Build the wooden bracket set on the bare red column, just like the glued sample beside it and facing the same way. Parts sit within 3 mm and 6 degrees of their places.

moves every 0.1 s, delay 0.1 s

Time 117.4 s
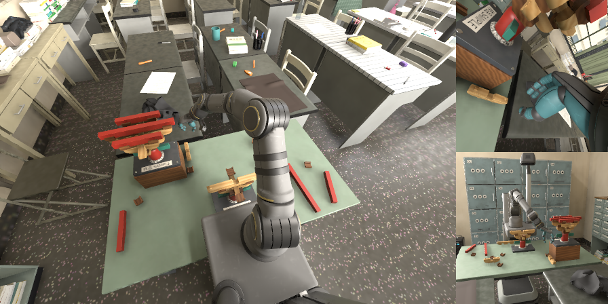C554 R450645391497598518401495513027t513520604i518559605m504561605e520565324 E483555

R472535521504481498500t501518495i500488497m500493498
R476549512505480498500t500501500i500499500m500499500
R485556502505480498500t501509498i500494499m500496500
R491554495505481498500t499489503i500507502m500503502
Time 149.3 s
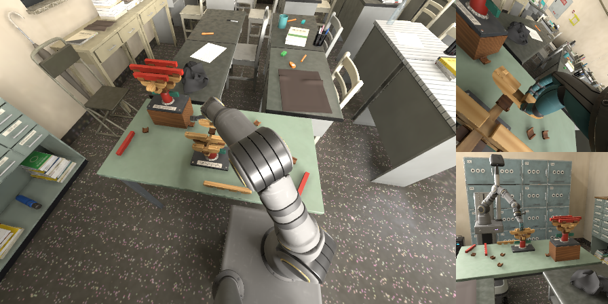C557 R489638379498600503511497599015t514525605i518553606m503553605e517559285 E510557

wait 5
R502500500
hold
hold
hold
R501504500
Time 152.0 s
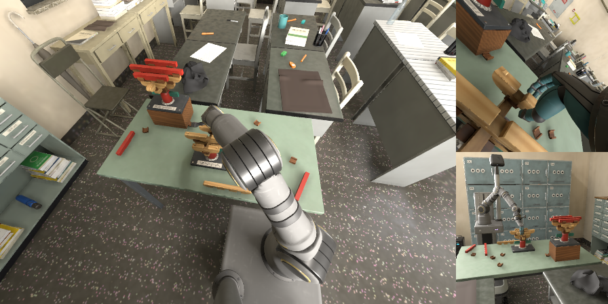C557 R489646379497600503512497599040t510512604i518564606m503563604e514562287 E510557

Rt500505501m501499502
Rt500507501i500498500
hold
hold
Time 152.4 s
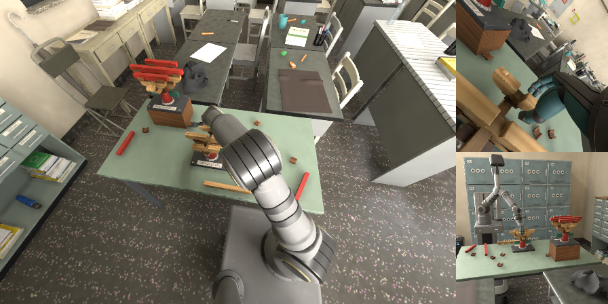C557 R489646379497600503512497599040t510513604i518565605m503565605e514562287 E510557

hold
hold
R502490500t503500500i500499500m500499500
R501481499
R500471493500500499500
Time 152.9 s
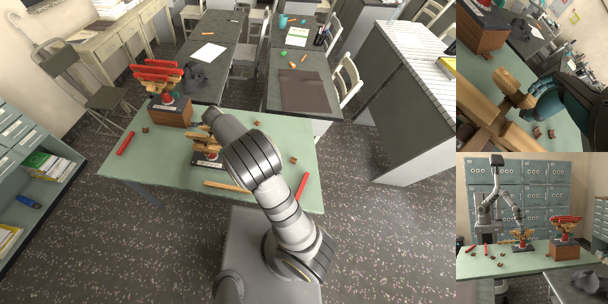C557 R489646379497600503512497599036t510516604i518565605m504564606e514562287 E510557

R498467484500500497500
R495470467499501495500
R493476451498501494500
R494484440498502493500
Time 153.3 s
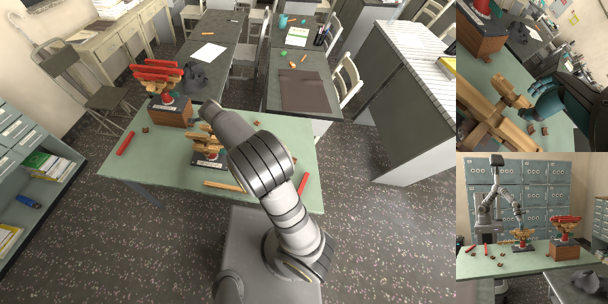C557 R488638373500600503513497599036t513516604i518564605m504564606e516559280 E510557

R496492434497502493500
R499501432497502492500
R502508432497502492500
R505517434497502492500
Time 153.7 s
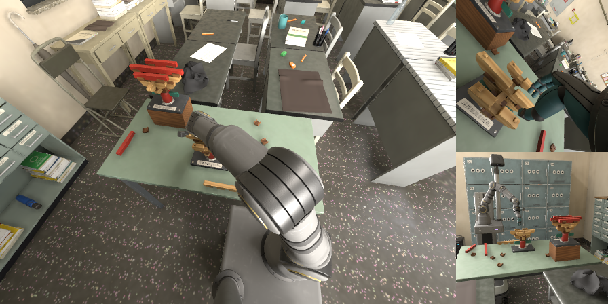C557 R486632356507600501513498599036t513515604i518564605m504564606e521550268 E510557

R509525438498502492500
R512537446497501492500
R514546455497501492500
R514556467497501493500
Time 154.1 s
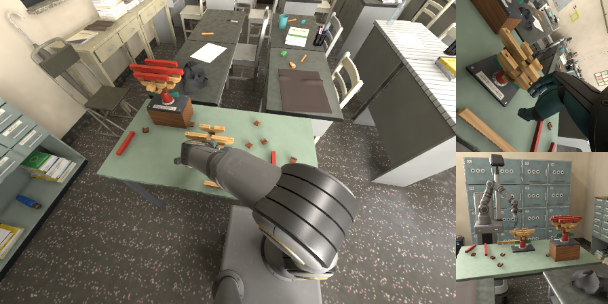C557 R488640333515599499516499599036t513515604i518564605m504564606e523549260 E510557

R514561478498502495500
R511562487499501497500
R510559494
R507549498
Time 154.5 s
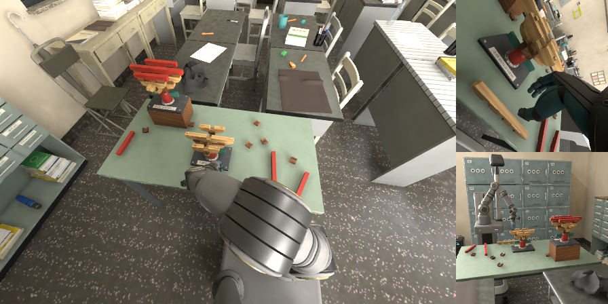C557 R493662322524597496518500598036t513515604i518564605m504564606e512555258 E510557

R504536499
R502521500
hold
hold
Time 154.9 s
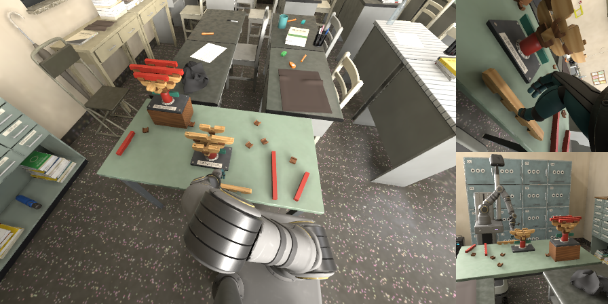C557 R495673322524597496517500599036t513516604i518564605m504564606e502562259 E510557

hold
hold
R501505500
R501511500
R501517500
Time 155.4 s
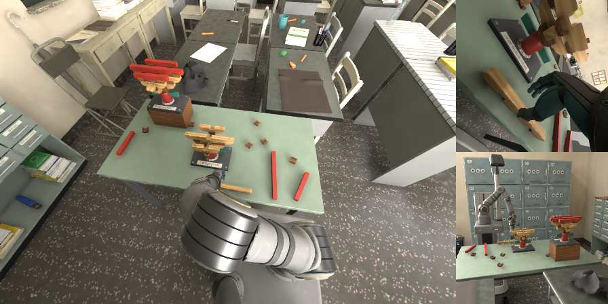C557 R495675322524597496517500599036t513516604i518564605m504564606e501562259 E510557

R501519501
R501517501
R501514501
R502509500
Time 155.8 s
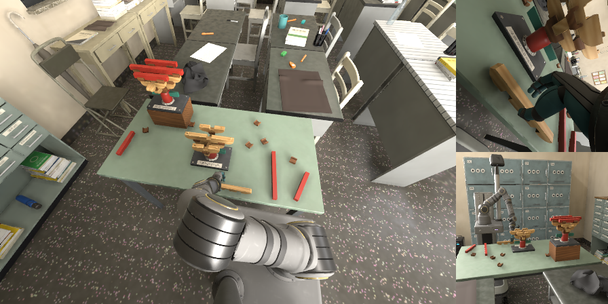C557 R495680322524597496517500599036t513516604i518564605m504564606e497567259 E510557

hold
R501501500
hold
hold
Rt501512500i500488500m500489500
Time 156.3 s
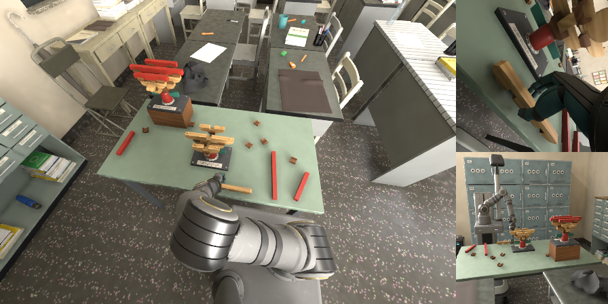C557 R495683322524597496517500599036t513515604i518564605m504564606e495569259 E510557

hold
hold
hold
Rt500505500i499496500m500496499
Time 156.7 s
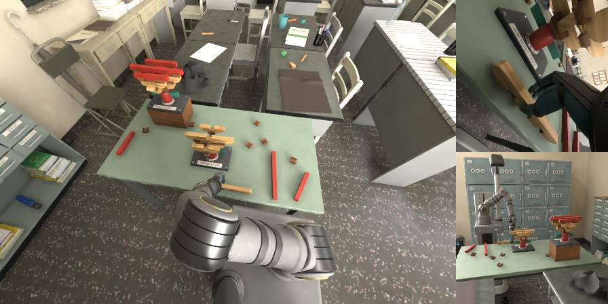C557 R495683322524597496517500599017t514524605i518554606m504554606e495569259 E510557

Rt501508499i499494499m500494498
Rt501511498i498493499m500493498
Rt501513496i499492498m500493497
Rt501515495i499492497m500492496
Rt501517494i500491497
hold
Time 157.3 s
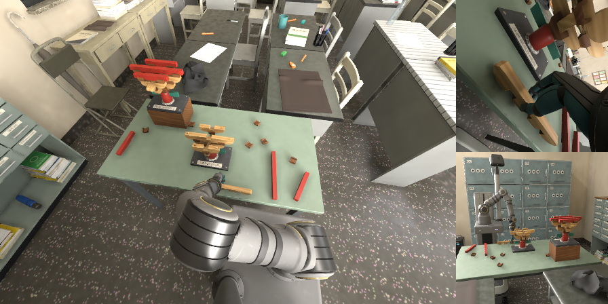C557 R495683322524597496517500599015t513525605i517553606m503552605e495569259 E510557

hold
R501493501
R501486501
R500477500
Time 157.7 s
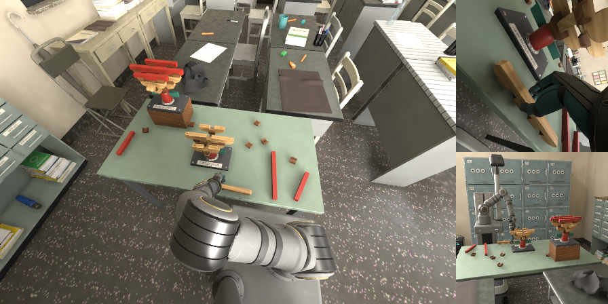C557 R495682322524597496517500599015t514525605i517553606m503552605e496569259 E510557

R499471500
R496467500500499500500
R495468500
R496477500
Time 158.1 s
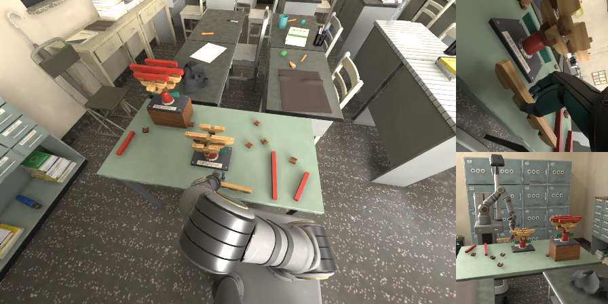C557 R495675322524597496517500599015t514525605i517553606m503552605e502562259 E510557

hold
hold
hold
R501499500500499500500
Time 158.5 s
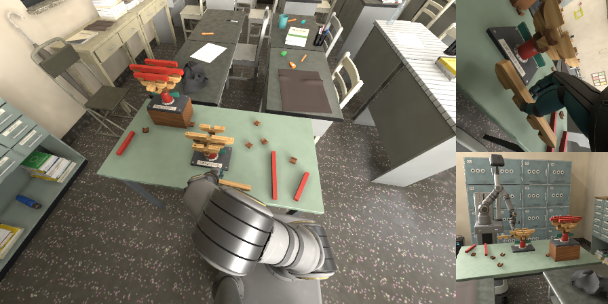C557 R492670321524597496517500599015t514525605i517553606m503552605e505560258 E510557

hold
hold
hold
R496489500500495500500
R491478499499489500500
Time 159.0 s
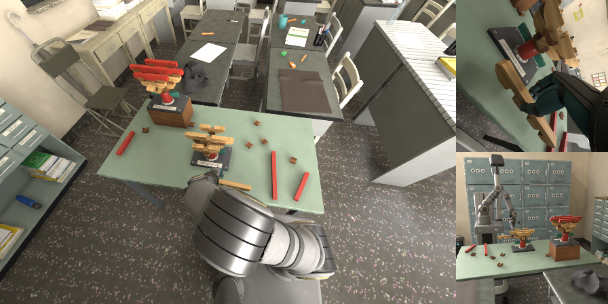C557 R493668322524597496515500599015t514525605i517553606m503552605e506558259 E510557

R484467498499483500500
R478461498499480499500
R473459498500478499500
R470459499500477499500
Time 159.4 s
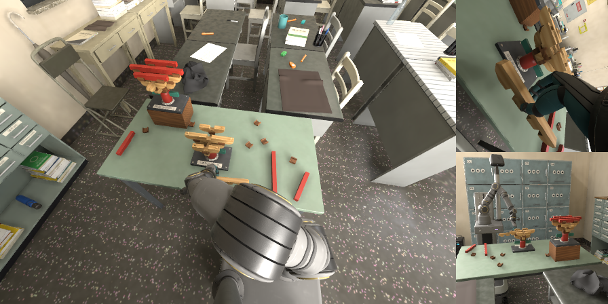C557 R488659321524597500499501600015t514525605i517553606m503552605e514552258 E510557

R469461499500477500500
R467462501499477500500
R467463503499477500500
R466463506499476500500
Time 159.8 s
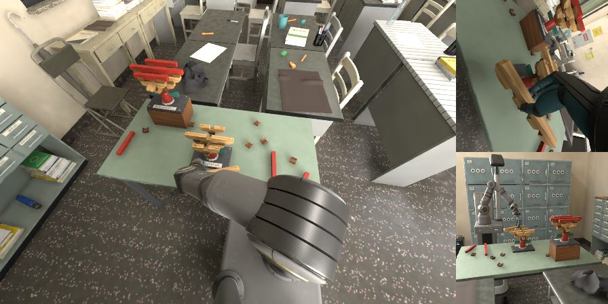C557 R477648320524597506473501596015t514525605i517553606m503552605e522549257 E510557

R467463509500476500500
R468464513500477499500
R471464519500477499500
R476465525500477499500
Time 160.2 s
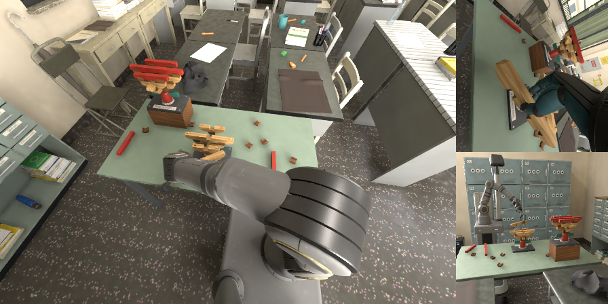C557 R465636322523597511448502585015t514525605i517553606m503552605e526548259 E510557

R486468532500476500500
R496472538500476500500
R509479542500476500500
R519486544500476500500
